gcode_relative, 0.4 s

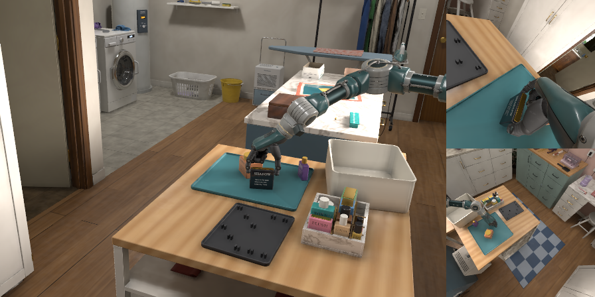R 376 -712 67, 2 -1 -100, 53 -85 2, 50, tips 15 1 125, 15 90 126, 6 44 74, -10 40 66, -21 39 60. Base. Camera 1447 -127 618, -77 -53 -37, -58 81 4

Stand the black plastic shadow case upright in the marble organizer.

G91 G1 X-0.5 Y-0.2 Z3.4 A0.0 B0.0 C0.0 S32.0
M100 (thumb) 1.2 24.5 -2.5
M100 (index) 2.0 -24.9 -3.0
M100 (middle) 0.0 0.1 -4.9
M100 (ring) 0.1 0.0 -4.6
M100 (little) 0.7 -0.1 -3.0
